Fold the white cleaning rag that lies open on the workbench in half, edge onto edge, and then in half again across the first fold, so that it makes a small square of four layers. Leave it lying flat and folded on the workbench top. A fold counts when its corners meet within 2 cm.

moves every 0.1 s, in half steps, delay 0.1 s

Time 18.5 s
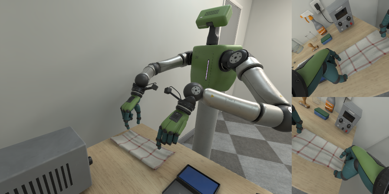C519 R487585397511599492430502428032t515515624i515580625m506544574r490540566l479539560e516533503 L522586363491599511570498572035t515488624i515419625m507457575r490460566l479461560e626558361

Li500498500r500500501
R502500499500498500500t500501500i500499500 L498500501500502500500t500503500i500496500m500500501l500500501
R505498497501490504500 L493498500500510500500t500501500
R507496493500484510500 L488496501500518500500t500499500i500501500
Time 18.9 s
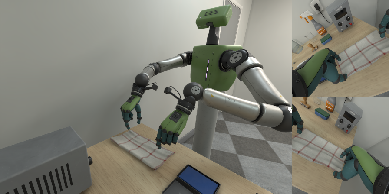C519 R487585397511599492431502427034t515513624i516580625m506544574r490540566l478539560e516533503 L521586363491599511571498571033t515486624i515421625m507456575r490460566l479461560e625558361

R510496490499478513500t500505500i500495500m500500499r500500499l501500499 L484494502497522500500
R510496490499474513500t500501500i500498500m499500500r500501500l501500500 L481494501497526500500
R512494489499472513500t500505500i500496500m500500499r500500499 L478494501497530500500t500499500
R513494488499470516500t499500500i500501500m500500501r500500501 L478494501496530501500
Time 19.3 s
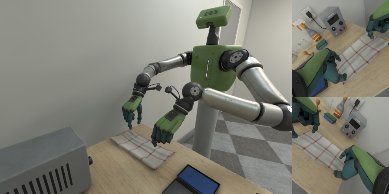C519 R489584395503600493445496416029t515516624i516577625m506544574r490540566l479539559e516533503 L518585363494599511582499557031t515485624i515421625m507457575r490460566l478461560e624557360

R513494488499470516500 L478494504497530502500t500495500i500505500m500500499r500500499
R513494488499468516500t500499500i499500500 L477494502498532501500t500498500i500502500r501500500
R514494485499468516500 L477494502497534500500t500496500i500504500r500500499
R515494487500468517500i499500500 L475494503496534501500t499500500i500501500r500500501
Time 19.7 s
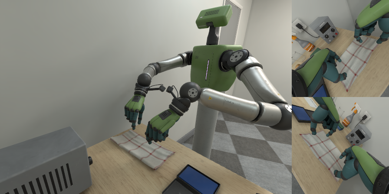C519 R492582392492599492467490406029t515517624i515577625m506544575r490540566l479539560e516533503 L513583364496599510593500536027t515482624i515424625m507457574r490460566l478461560e621556360

R513496488500468517500t500501500i500499500e500492497 L475494503496534501500i500499500m500500501
R513496488499468516500 L477496502497534500500i500499500
R512498489500468514500t500505500i501495500m500500499r500500499l500500499 L477496502497532500500
R513498488500470514500t500501500i500499500l500501500 L480498502496530501500t501500500
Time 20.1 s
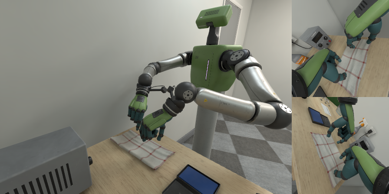C519 R495581389482598489492487401027t515518624i515576625m506544575r490540566l479539560e516532502 L508582364499600508599500511027t515482624i515424625m507457575r490460567l478461560e615555360

R512502489499470516500 L480500502496530501500r500500499
R512504489499470516500 L477502502497532500500
R512504489499470516500r500500501 L477504502497532500500
R513504488499468516500l500499500 L478504504497532500500
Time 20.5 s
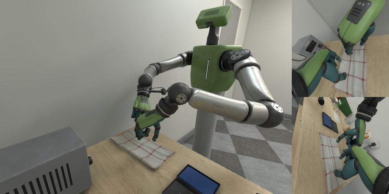C519 R497582387474595484516488402026t515519624i515575625m506544574r490540566l479540560e517533501 L503582365500600506599500487027t515482624i515424625m507457575r490460566l478461560e609554361

R516506488499466516500 L477504502496534501500
R515508490500468517500 L475506503496534501500
R512508489500468517500 L477508502497534500500
R512506489500468514500 L478506501497532500500
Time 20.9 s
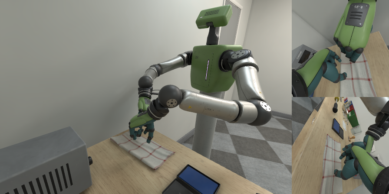C519 R500583384467591477540491409026t515518624i515575625m506544574r490540566l479539560e519535499 L498584365501600503593500462027t515482624i515424625m507457575r490460566l478461560e600554363

R512508489500470514500 L480506502496530501500
R510508490500472514500e510502486 L480506502496528501500
R510506490499474513500e506494488 L480506502497526500500
R510506490499474513500e506490488 L482506503497526500500
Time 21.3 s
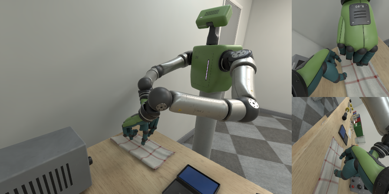C519 R502584381463588469560497420026t515518624i515575625m506544574r490540566l479539560e521537496 L493585366502600501582499442027t515482624i515424625m507457575r490460566l478461560e591552366

R508506494498478511500e505494489 L486504500497522500500
R507504495500482510500e507500490 L487502499497518500500
R505502497 L491502501
L498502501500504500500
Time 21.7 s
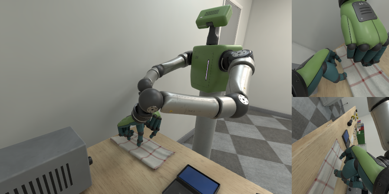C519 R504585380462585463572502430026t515518624i515575625m506544574r490540566l479539560e522536494 L490586366502600499572498431027t515482624i515424625m507457575r490460566l478461560e584549369

R500500500500500500500
L500500500
hold
R498502501 L500502500
R501512504 L501512502
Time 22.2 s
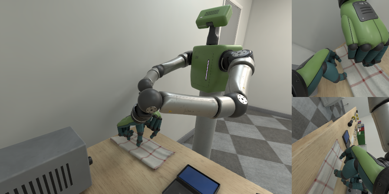C519 R504585380462585463572502430026t515518624i515575625m506544574r490540566l479539560e523536493 L490586366502600499571498430027t515482624i515424625m507457575r490460566l478461560e583549370

R502522506 L502522503498498501500
R503528508 L502528503
R503530508 L504530502
R501530504 L502530503
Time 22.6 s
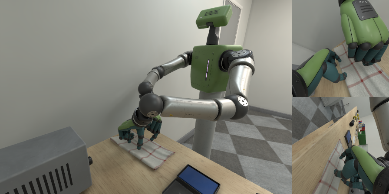C519 R504590381462585463572502430026t515518624i515575625m506544574r490540566l479539560e523538494 L491591366501600498572498431027t515482624i515424625m507457575r490460566l478461560e584551370

R501528502 L501528502
R502524499 L500522500
R500520500 L500520500
hold
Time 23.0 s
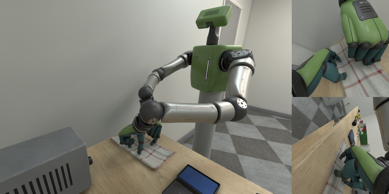C519 R504596381462585463572502430026t515518624i515575625m506544574r490540566l479539560e524542494 L491596367501600498572498431026t515482624i515425625m507457575r490460566l478461560e585553371

Rm500500501 L502510499499500498500
hold
R498508501i501501500
Rt500503500i501497500 Lt500497500i500501500
Rr500500499 Li500502500m500500499
R498510501t501509499i502491499m500500497r500500498l500501498 Lt500492499i500507499m500500498r500500498l501500498
Rt501514497i502485497r500500497l501500497 Lt500487498i501513498m500500497r500500497
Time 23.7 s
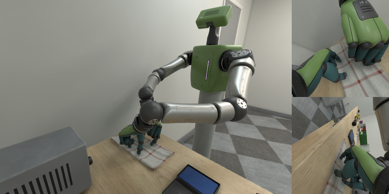C519 R504596381462584462572502430024t514520624i514575625m506543575r490540566l479539560e524542494 L491596367501600498572498431025t515480624i515426625m507457574r490460566l478461560e585554371

R498510501t501513497i502484497m500500497r500500497l501501497 Lt501486497i502514498m500500497r500500497l501500497
Rt501510498i502487498m500500497r500500497l501501497 Lt501489498i502511498m500500497r500500497
Rt501506499i502491499m500500497r500500497 Lt501492499i501508499m500500497r500500497l501500497
Rt501505500m500500497r500500497l500500498 Lt500494499i500505499m500500497r500500497
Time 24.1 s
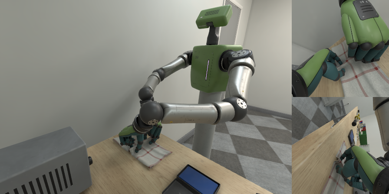C519 R505596381462584462572501430004t515534622i516563623m506543570r490540563l479540556e524542494 L491597367501600498572498431004t516466622i517439623m507457571r490460563l479461557e585554371

Rt500504499i501492498m500500497r500500497l500500498 Lt500495499i500505499m500500497r500500497l500500498
Rt500504499i501492498m500500497l500500498 Lt500495499i500505499m500500497r500499497l500500498
Rt500504499i501492498m500500497r500501497l500501498 Lt500496499m500500497l500499498
Ri501494499m500500497l500501498 Lt500495499i500504499m500500497r500499498
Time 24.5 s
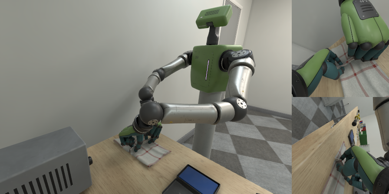C519 R505596381462584462572501430000t516539621i516557622m507543566r490540559l479540553e524542494 L491597367501600498572498431000t516461621i517444622m507456567r490460559l479461554e585554371

Rt501504500m500501498 L499504498i500505499l500499499
Ri501494498r499501499l500501499 Lt500494499i501505499m500499498r499499499l500499499
Rt500505499i501493498m500502499 Li501506499
Rt500506498r500501499 Lt500493498r500499499l500499499
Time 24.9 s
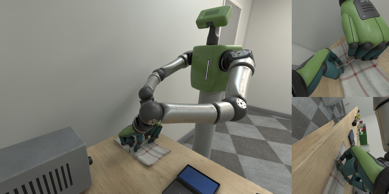C519 R505596381462584462572502431000t516539622i516556623m507544563r490541557l478542551e524542494 L491597367501600498572498431000t516461622i517445623m507456563r490459557l479459552e585554371

Rr500502499 Li501507498r500499499
Ri501492498 Lt500492498
Rt501506498 Li501507498r500498499
hold
Rt501507498i502492497 Lt500491497i501508497
R495508503t501508498 L502504499
R495496503 L502494499i501509497
R497484502i501491497 L500480497
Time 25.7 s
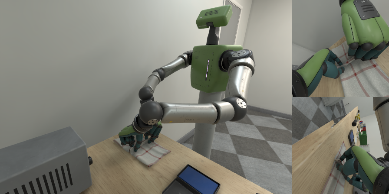C519 R505596381462584462572502431000t516539622i517556624m507545562r490543556l478542551e524542494 L491597367501600498572498431000t516461623i516445623m507455563r490457556l478458551e585554371

R498470501t500505498i500493498 L499468498
R500464500t500501500i500497500e488476504 L500464500t501490497
R500476500i500498500m500499501r500500501 L500476500
Rm500499502l500500501
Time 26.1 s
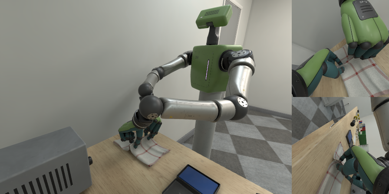C519 R504591381462585463572502430000t516539623i516555624m507545562r490543556l478542551e522539495 L491591366502600498572497431000t516461623i516445624m507455563r490457556l478458551e585552370

Ri500497499r500499501 Li502510497
Rl501499501
R503496498m500500501 L504498499t501490496
R524478493r500500501 L525480494t500489496i501510496
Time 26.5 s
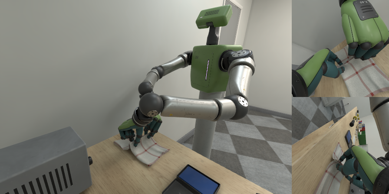C519 R504589381462585463572502430000t516538623i516555624m507544564r490542557l478541552e522538495 L491590366502600498572497431000t516461623i517446624m507455563r490457556l478458551e585551370

R548458488 L549460489t500488496e548492468
R562446483 L564446483
R564440479 L566442479503502500500i502510496
R557442476 L557444476i502511496
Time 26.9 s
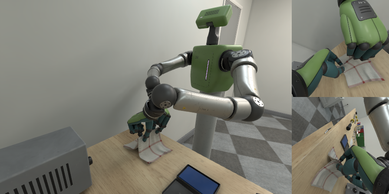C519 R515580378462585463572502430000t516538623i516555624m507544565r490542558l479541552e521534495 L502581364501600498572497431000t516461623i516446624m507455563r490457556l478458551e593550364

R546444475e510460476 L545446473
R536446472e513460473 L535446473
R527452473 L527450473
R516468484500500497500 L516468484499500498500
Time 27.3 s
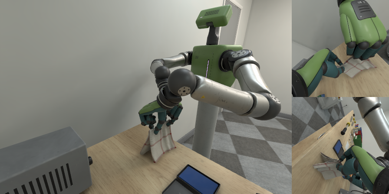C519 R524568373462585463572502430000t516538623i516555624m507544565r490542558l479541552e523525490 L511569358501600499571499430000t516461624i517446625m507455563r490457556l478458551e602546359

R498486501 L500488500
R468508528495500496500 L469510529495500493500
R444526552493500493500 L442526554490500490500
R430538567488500487500t500504499e457546580 L429536568484500484500
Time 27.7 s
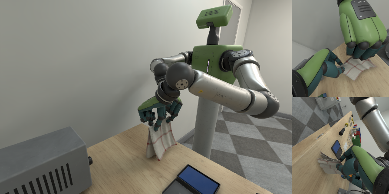C519 R521567375464585462572499430000t516538623i516555624m507544565r490542558l479541552e522525491 L508568361504600496571494430000t516461624i517446624m507455563r490457556l478458551e599544359

R429542568483500483500t500503499e459546586 L427540570480500480500
R435546564482500481500e474558580 L433544565475500476500
R442550556480500480500e492576567 L440548558471500474500
R451552548480500480500e506582553 L451552548474500474500
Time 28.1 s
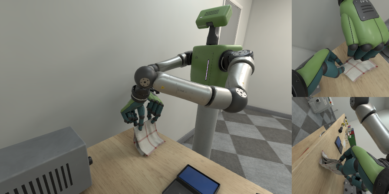C519 R507576389475584451570482431000t516539623i516555624m507544565r490542558l479541552e514535508 L494577375521596480568472433000t516461624i517446624m507455563r490457556l478458551e581544369

R458552540480500480500e514576540 L456552541475500476500
R466550532483500483500 L466550534478500479500
R471548528485500486500 L469546529480500482500
R477542524487500489500 L475542523484500484500
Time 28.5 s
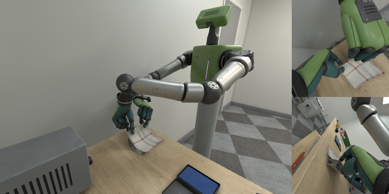C519 R499587397486579440566463435000t516539623i516555624m507544565r490542558l479541552e516552517 L486588383537586465561449440000t516461624i517446624m507455563r490457556l478458551e564541382

R481536518490500490500 L480534520486500488500
R488520511 L488520511
R497506502499500498500 L497506502
hold
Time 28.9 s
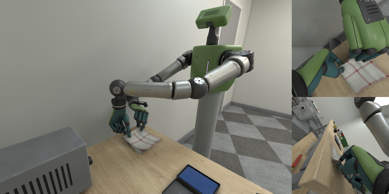C519 R496593400491576435564455438000t516539623i516555624m507544565r490542558l479541552e520559519 L482594385544580458557440444000t516461624i517446624m507455563r490457556l478458551e556539393

hold
L498498501500500500500
R498498501t500501500i500499500m500500502r500499502l501500502 L497498502t500492497i501507497m500500502r500501502l500501501
R497496502502502503500t499493501i499507501r500498503l500499504 L495494503502500503500t499503500i499496500m499501507r500502506l501502505
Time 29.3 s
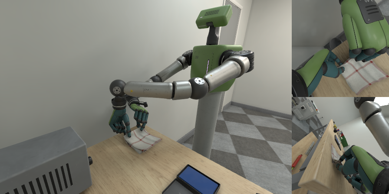C519 R496593400491576435564455438000t516539623i516555624m507544565r490542558l479541552e520559519 L482593386543580458557440444000t516461624i517446624m507455563r490457556l478458551e556539393

R496494505506502508500t500487501i499512501m499499507r500497504l500499503 L495492503507500507500t499513501i498487501r500501506
R498492504510500510500t500488501i499512501m499500505r500498504l501498503 L497492502512500513500t499515501i498486501m500500508r500502508
R497492502513500511500m500501504r500500502l501498503 L497494502516500516500t500511501m500500505l500500502
R497494502516500516500m500500502r500500502 L500494503520500520500t500504500i500496500l500500502
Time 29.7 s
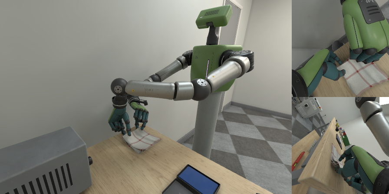C519 R495592401486578440566462435013t515527624i515567626m506544571r490539563l479539557e518557520 L481592387537585463561448441013t515473624i515434625m506456572r490459564l479461556e558540391

R497496502518500519500m500500502r500500502 L500496503522500524500m500500502
R498496501518500519500r500500502l500501501e480456497 L502496499526500526500m500500501l500500502
R500496500520500520500m500500502r500501501 L502496499526500526500
R500500500518500519500r500501501l500501501 L502500499524500523500
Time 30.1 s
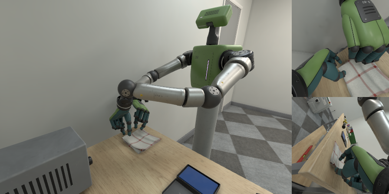C519 R493591402474583451570480431016t515525624i515568626m506544573r490539565l479538559e514549520 L480591387521596479569470434016t515475624i515432625m506456574r490460566l479461558e566546383

R500504500516498516500 L500504500522502521500l500500501
R500514500515498514500 L502514499518500519500
R500520500514500512500 L503520498517500517500
R501514502509500509500 L502512499511500512500
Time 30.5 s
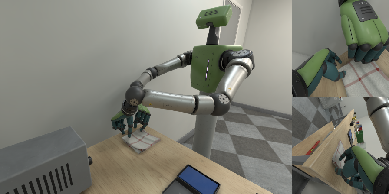C519 R493593402465585461572497430016t515525624i515568626m506544575r490540566l479539560e513542517 L480593388506600494572491431016t515475624i515432625m506456574r490460566l478461559e573552379

R500498500503500505500 L500496500506500505500
R500470500 L498468501e502486489
R502446499t500499500i500501500 L502450499
R502434499 L510462490
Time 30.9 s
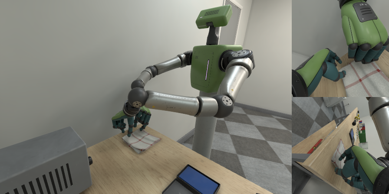C519 R493590402462585463572502430016t515525624i515569626m506544575r490540566l479539560e512540516 L480590388502600498572498430016t515475624i515432625m506456574r490460566l478461559e576553378

R503432498t500498500i500502500e488456501 L523486481499500498500
R504430495t500498500 L544500461497500495500
R507426493t500498500i500502500 L564504445494500495500
R509428491t500497500i500502500 L574506435493500493500
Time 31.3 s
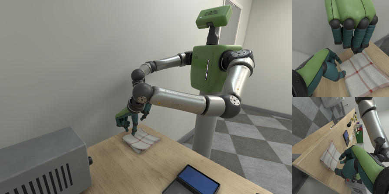C519 R494575402462585463572502430019t515523624i515570626m506544575r490540566l479539560e509531517 L487586382504600496572495430016t515475624i515432625m506456574r490460566l478461559e580552373

R509434491t500498500 L575504434493500490500
R507440493t500497500i500503500 L568504441494500492500
R507452493e500466493 L555504453495500493500
R505474497e499476496 L530502473
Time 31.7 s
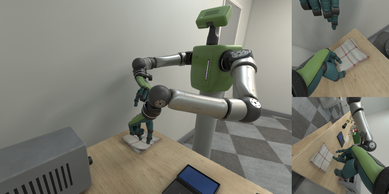C519 R496561400462585463571501430023t515521624i515573626m506544575r490540566l479539560e509524516 L502587368509599491571488431016t515475624i515432625m506456574r490460566l478461559e593552365

R500492500e500492497 L510500490
Re502500499
hold
L498502501
R500500500 L496510498
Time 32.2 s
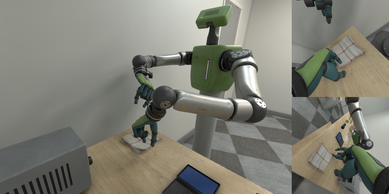C519 R496559400462585463572502430025t515520624i515574626m506544575r490540566l479539560e509520515 L505587366510599491571486431016t515475624i515432625m506456574r490460566l478461559e596551364

L494520495
L494524495
L494520495
L495514496
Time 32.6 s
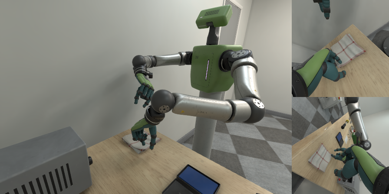C519 R496559400462585463572502430025t515520624i515574626m506544575r490540566l479539560e509521515 L504591365510599491571486431016t515475624i515432625m506456574r490460566l478461559e595552365

L495508496
L494504495
L491500491
L490500490
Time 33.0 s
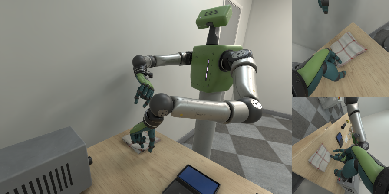C519 R496559400462585463572502430025t515520624i515574626m506544575r490540566l479539560e509521515 L503593364510599491571486431016t515475624i515432625m506456574r490460566l478461559e594552365

L490500490
L490500490
L491500491
hold
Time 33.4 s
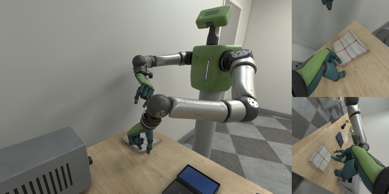C519 R496559400462585463572502430025t515520624i515574626m506544575r490540566l479539560e509520515 L501593362510599491571486431016t515475624i515432625m506456574r490460566l478461559e591551366

hold
hold
R520520493505498497500t500495500i499504500 L500484500
R542540487510496493500t500498500i499502500 L500466500
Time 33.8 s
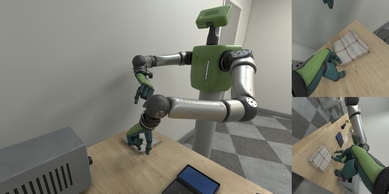C519 R496559400462585463572502430025t515519624i515574626m506544575r490540566l479539560e509520515 L500593361510599491571486431016t515475624i515432625m506456574r490460566l478461559e590551366

R553552484513494491500t500493500i500506500 L500454497
R548556485510494490500t500499500i500501500 L500450500
R535560490507496493500t500494500i500506500 L501448502
R518558494t500493500i500507500 L504446499
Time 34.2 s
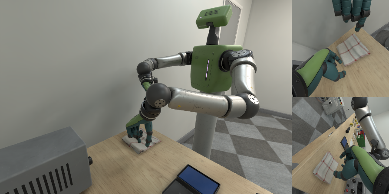C519 R507571397470590469575502433032t515515624i515579626m506544575r490540566l479539560e511525509 L500583361510599491571486431016t515475624i515432625m506456574r490460566l478461559e590548365

R504554499502500499500 L510444500
R502554499e507524495 L516444501
R500554500e508524497 L522442499
R500552500e508526497 L524444500
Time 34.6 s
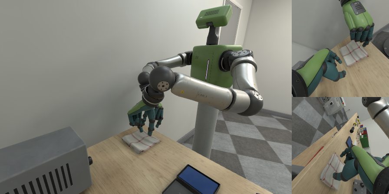C519 R508583396471591470575502434042t515508624i515586626m506544575r490540566l479539560e513531508 L503571361510599490571486431016t515475624i515432625m506456574r490460566l478461559e590544363

R500544500e508524497 L521452502e514478485
R500536500 L517460500
R500520500 L510478500
R500506500
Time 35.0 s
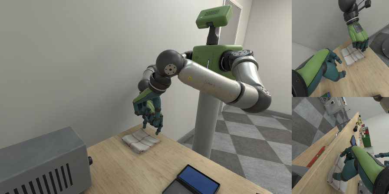C519 R508592396471591470575502434042t515508624i515586626m506544575r490540566l479539560e515537507 L507561361510599490571486431016t515475624i515432625m506456574r490460566l478461559e593540360

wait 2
R498510501
R498522501499500498500
R500524500
R501520502499500498500
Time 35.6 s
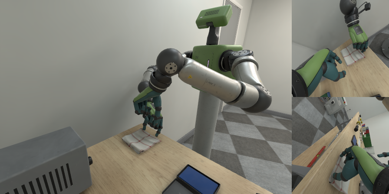C519 R508594396471591470575502434042t515508624i515586626m506544575r490540566l479539560e515539507 L507561361510599491571486431016t515475624i515432625m506456574r490460566l478461559e593540360

R501512502
Rt501498500i500503500
R499510498500500500500t502498500i501503500
R500510497500502500500t503497500i502505499
